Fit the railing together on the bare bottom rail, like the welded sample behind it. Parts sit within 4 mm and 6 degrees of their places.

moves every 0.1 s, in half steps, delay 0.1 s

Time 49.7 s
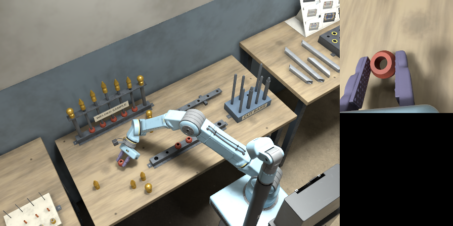C552 R414880473447557438424500565033e504809478

R596484534498474498500
R596486534500474498500
R598486536500474500500
R596488538500474500500
R596490536500476498500
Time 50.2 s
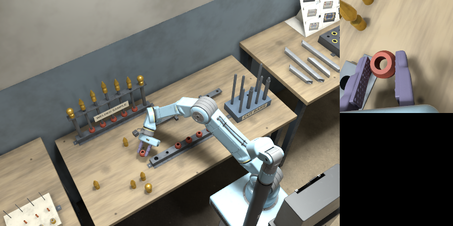C552 R440876483463557427411500545033e517801488

R594492536500478498500
R594492538498480500500
R588494538498484500500
R574494530500488498500
R552496520500492498500
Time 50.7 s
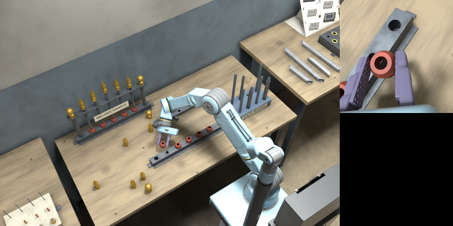C552 R465874493476557421404500529033e530795496

R530498512500494500500
R512500506
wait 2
R500500502
R500500498
R496504482
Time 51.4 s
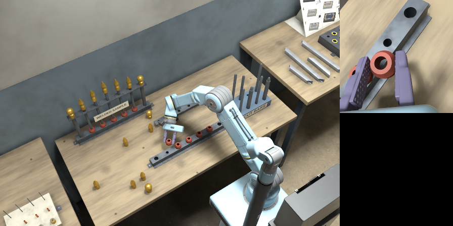C552 R471874495479557420403500525033e533794498

R490508466
R488514460
R490520462
R494522474
R498520488
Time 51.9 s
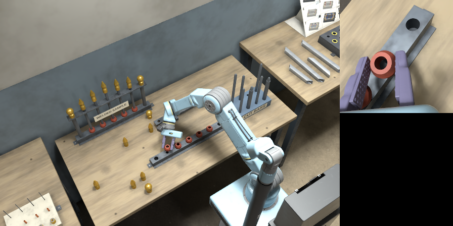C552 R469877487479557420403500525033e531793495

R500516498
R498510498500500500510
R498506500
R500502500
hold
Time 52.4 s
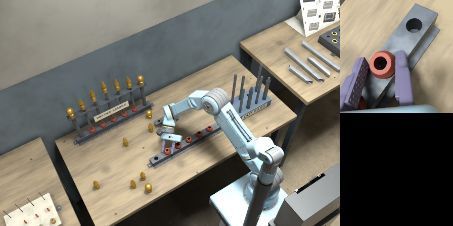C552 R468880485479557420403500525041e529795496

R500498500
R498488504
R496474510
R500466514
R510462516500502498487
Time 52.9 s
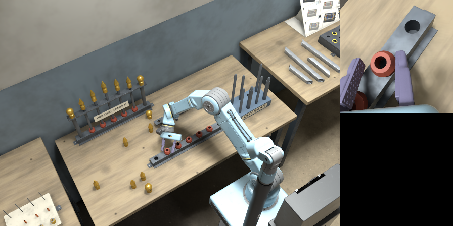C552 R468878486479557420403500525043e530794495

R532462524502506498500
R554462534504508500500
R572462542506510498500
R580460548506512498500
R584458548506514498500
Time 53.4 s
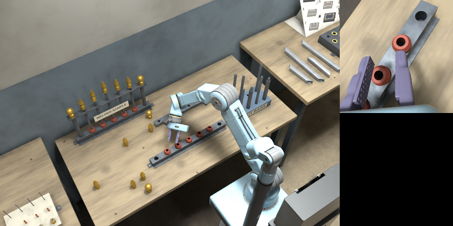C552 R478867494475559424405500531030e540785494

R584460550508514496500
R584458550508516496500
R582456550508518496500
R582456550510518494500
R582456548510520494500
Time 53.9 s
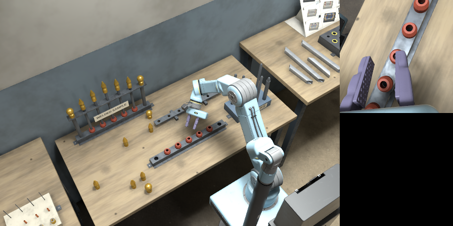C552 R501856508466565433411500545030e557773489

R582454550510520494500
R582454550508520494500
R582454550508520492500
R580452548508520492500
R578452548508520492500
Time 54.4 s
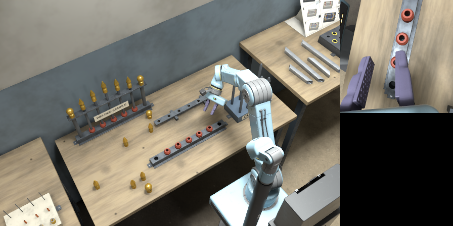C552 R524843522458573446421500562030e570766482

R582454550510522492500
R584458550508522492500
R584462550508520492500
R586468554506518492500
R590470554506518492500
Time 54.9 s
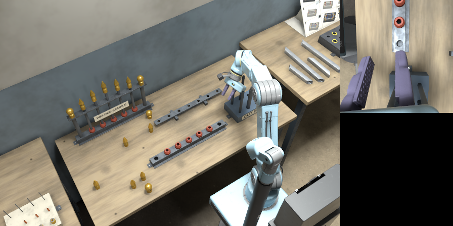C552 R547831536455580461435500576030e578763478

R588476552506518492500
R592480552506518492500
R592486554504516492500
R592488556504516492500
R588490552504512494500
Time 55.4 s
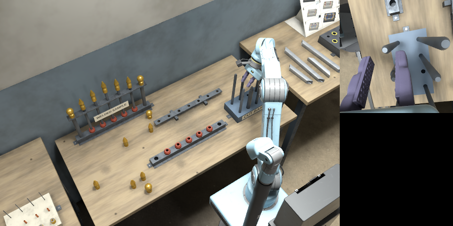C552 R572824551456585473449501586030e585766484

R582490548504510496500
R564494536502508496500
R542496522
R520498512502502500500
hold
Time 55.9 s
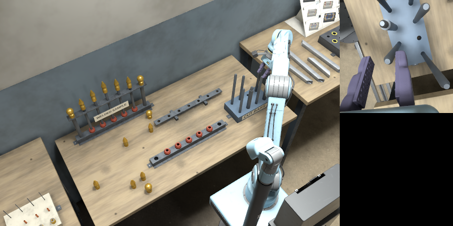C552 R591822562457588479456501590030e593773494

hold
hold
R496518494
R494536490
R494542490
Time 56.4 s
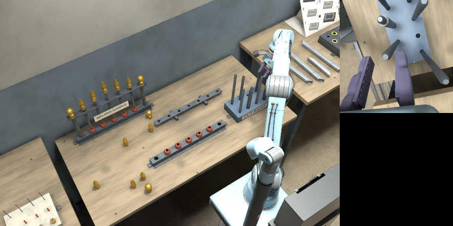C552 R592823562457588480457500590030e593773493

R496542490
R498536492
R502528496
R502520498
R502514498
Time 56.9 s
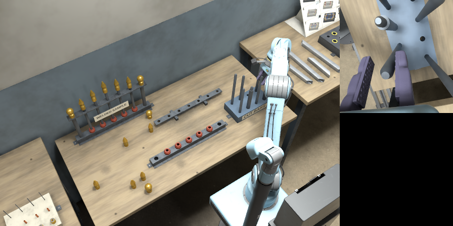C552 R591834560457588480457500590030e592772493

hold
hold
R500500498500500500470
hold
hold
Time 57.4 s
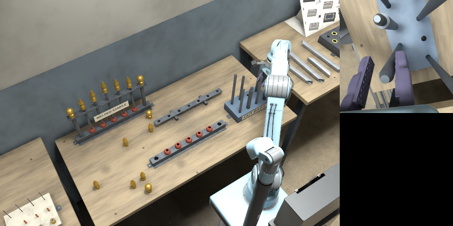C552 R591836559457588480457500590029e592772493

hold
hold
R500500502500500500500
R500496502
R500476500
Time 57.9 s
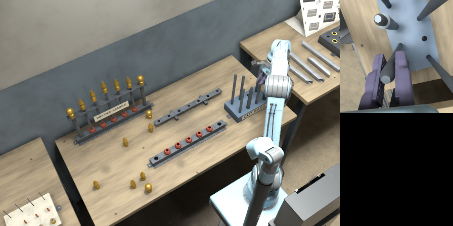C552 R591836559457588479457500590013e592772493

R500454498
R500440500
R498440502
R482454504
R462470504500498500500
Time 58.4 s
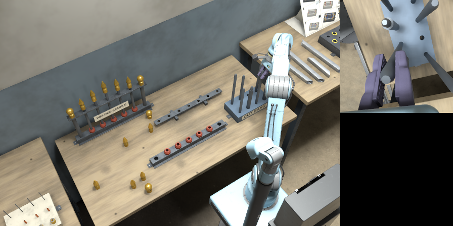C552 R591824559457588479457500590013e592771491

R440482504500496500500
R426484500500496500500
R418486486500494500500
R418486468500492500500
R418486452500492500500
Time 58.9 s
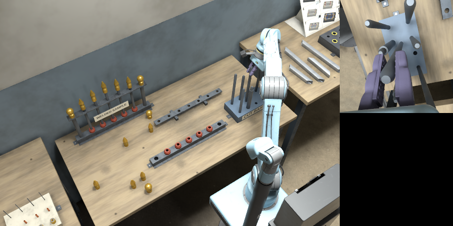C552 R574819559458588478454500589013e585769489

R420486444500490500500
R424488438500490500500
R426488436500490500500
R428488434500490500500
R428488432500488500500
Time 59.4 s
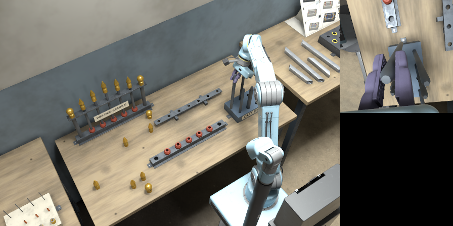C552 R553816543460588474446500584013e578762475

R428488432500488500500
R428488432498490500500
R428490432498490500500
R428492434500488500500
R426494436500488502500
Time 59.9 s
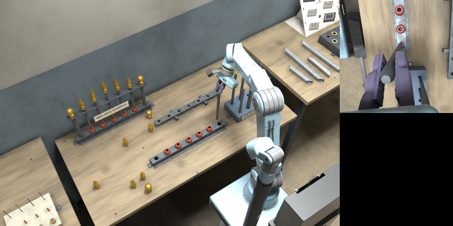C552 R533813524464588470438501578013e575757462

R424496436500490502500
R424498440500490500500
R420500444500490500500
R416506448500490500500
R416512454500492500500
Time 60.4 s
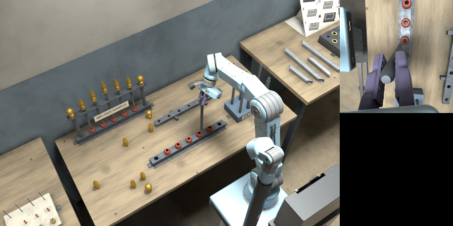C552 R512813507466588467430500571013e572756456

R416516460500494500500
R418518466498494500500
R434516476
R456510484500498500500
R482502492
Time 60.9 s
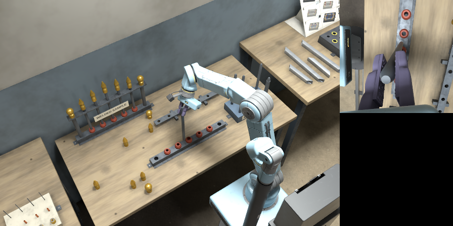C552 R490818497469588464426501567013e563758459

R494500498
hold
hold
R490504494
R480510488
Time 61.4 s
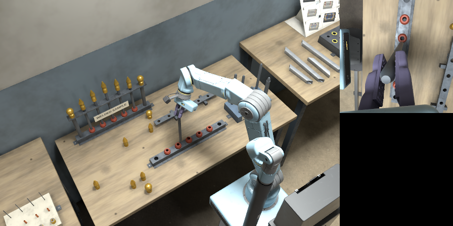C552 R487818496469588465425500567013e562759459

R482516490
R492516496
R498512498
R500510500
R502510500
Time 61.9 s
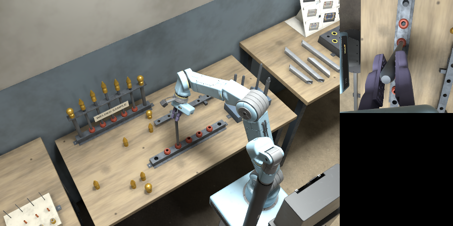C552 R483822494469588465425500567013e560759460

R502510500
R500514500
R500518500
R500524500
R500528500
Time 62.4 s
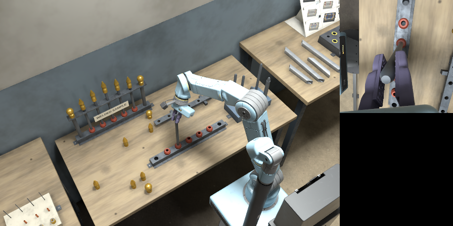C552 R484826494469588465425500567013e559760460

R500530500
R502526500
R502520500
R502516500
R500508500
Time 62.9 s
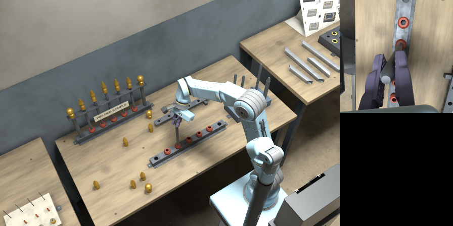C552 R484834493469588465426500567013e558760462

hold
hold
R500504500500500500513
hold
hold
hold
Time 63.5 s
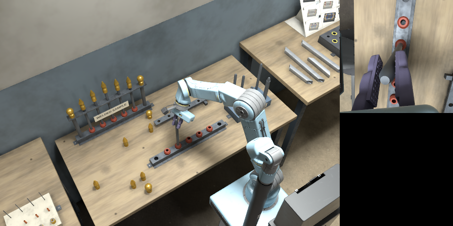C552 R484835494469588465426500567024e558761462

R500492502
R498478508
R502464512
R508454516
R520456522500500500504
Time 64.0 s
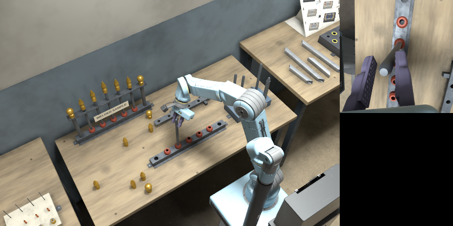C552 R484831495469588465425500567026e558760462

R534468532500502500500
R550478544500504500500
R566480560500506500500
R576480568500508500500
R580476568500510500500
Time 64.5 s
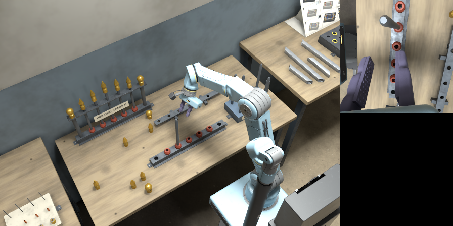C552 R495822506468588466427500569030e563759462

R580472566500510500500
R578468564500510500500
R576466562500510500500
R576462562500512498500
R578460564500512498500
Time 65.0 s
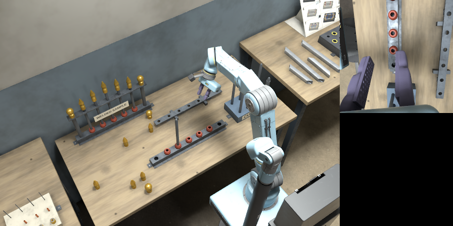C552 R516814524464588469434500575030e569759466

R576460562500512500500
R578466562500514500500
R576476560500512500500
R576488562500512500500
R576502562500512500500
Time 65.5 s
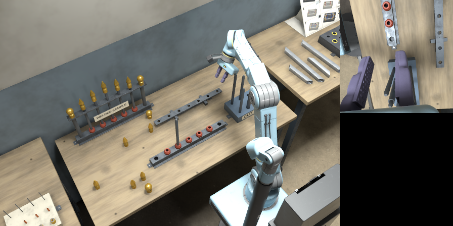C552 R538804541461588473444500583030e574762475

R570518560500510500500
R566532556500510500500
R560546552500510500500
R558560550500508500500
R556566550500508500500
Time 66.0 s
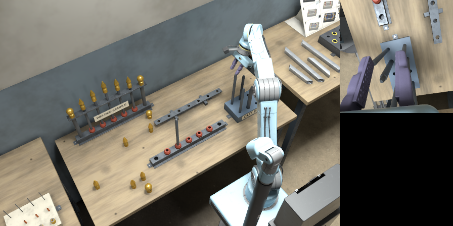C552 R557810557458588477452501588030e580768487

R556568550500508500500
R546558542502506500500
R534542530
R520524514500502500500
R508512506
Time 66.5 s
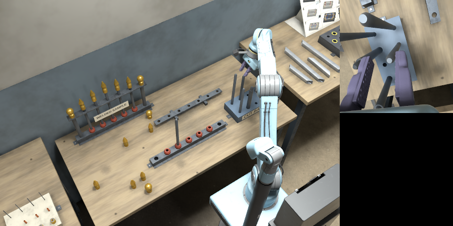C552 R570826569457588480457500590030e584776498

hold
hold
hold
R498516494
R494534490
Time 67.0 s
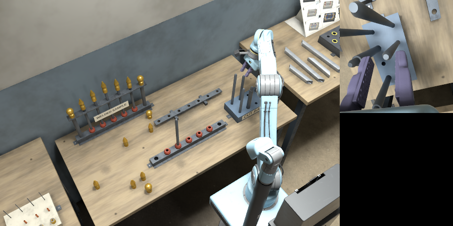C552 R571827570457588480458500591030e585776499

R494542490
R498542492
R500536494
R500526496
R502518496
